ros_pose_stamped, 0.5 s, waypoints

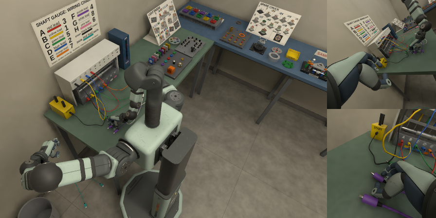R 417 -45 859, 6 54 -84, 99 -13 -1, 14, tips 14 21 91, 14 58 91, 5 37 63, -8 34 56. L 393 302 1102, 5 -41 -91, -67 66 -34, 14, tips 14 -21 90, 14 -58 91, 6 -37 62, -8 -34 55. Base. Camera -255 452 2106, 31 -54 -79, -81 -59 8
right_pose: {position: {x: 0.4174, y: -0.0454, z: 0.8586}, orientation: {x: -0.724, y: -0.630, z: -0.209, w: 0.190}}
right_gripper: {position: 0.0138}
right_thumb: {thumb_x: 0.0142, thumb_y: 0.0210, thumb_z: 0.0907}
right_index: {index_x: 0.0141, index_y: 0.0581, index_z: 0.0913}
right_middle: {middle_x: 0.0052, middle_y: 0.0367, middle_z: 0.0627}
right_ring: {ring_x: -0.0084, ring_y: 0.0337, ring_z: 0.0557}
left_pose: {position: {x: 0.3930, y: 0.3018, z: 1.1019}, orientation: {x: 0.354, y: -0.910, z: 0.206, w: 0.055}}
left_gripper: {position: 0.0136}
left_thumb: {thumb_x: 0.0138, thumb_y: -0.0212, thumb_z: 0.0902}
left_index: {index_x: 0.0141, index_y: -0.0576, index_z: 0.0915}
left_middle: {middle_x: 0.0056, middle_y: -0.0370, middle_z: 0.0619}
left_ring: {ring_x: -0.0084, ring_y: -0.0336, ring_z: 0.0555}
base: {forward: 0.0000, left: 0.0000, turn_left: 0.000}

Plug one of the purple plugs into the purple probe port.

right_pose: {position: {x: 0.4176, y: -0.0459, z: 0.8597}, orientation: {x: -0.724, y: -0.630, z: -0.208, w: 0.189}}
right_gripper: {position: 0.0057}
right_thumb: {thumb_x: 0.0142, thumb_y: 0.0260, thumb_z: 0.0905}
right_index: {index_x: 0.0144, index_y: 0.0511, index_z: 0.0913}
right_middle: {middle_x: 0.0051, middle_y: 0.0368, middle_z: 0.0626}
right_ring: {ring_x: -0.0084, ring_y: 0.0338, ring_z: 0.0559}
left_pose: {position: {x: 0.3934, y: 0.3016, z: 1.1018}, orientation: {x: 0.354, y: -0.910, z: 0.207, w: 0.055}}
left_gripper: {position: 0.0134}
left_thumb: {thumb_x: 0.0139, thumb_y: -0.0213, thumb_z: 0.0903}
left_index: {index_x: 0.0143, index_y: -0.0583, index_z: 0.0914}
left_middle: {middle_x: 0.0056, middle_y: -0.0364, middle_z: 0.0616}
left_ring: {ring_x: -0.0086, ring_y: -0.0337, ring_z: 0.0557}
base: {forward: 0.0000, left: -0.0001, turn_left: 0.000}
